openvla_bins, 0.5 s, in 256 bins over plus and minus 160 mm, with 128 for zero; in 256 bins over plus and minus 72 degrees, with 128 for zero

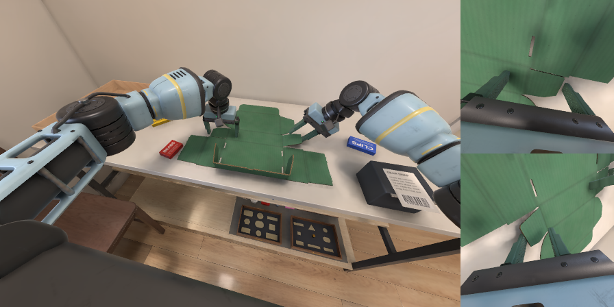R 257 -71 586, -46 40 79, -80 -57 -18, 45. L -31 -88 636, 5 57 82, -98 -13 15, 108. Base. Camera 429, 0 -67 -74

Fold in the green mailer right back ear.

97 107 113 128 128 128 103 129 128 128 128 128 127 238 128 128 128
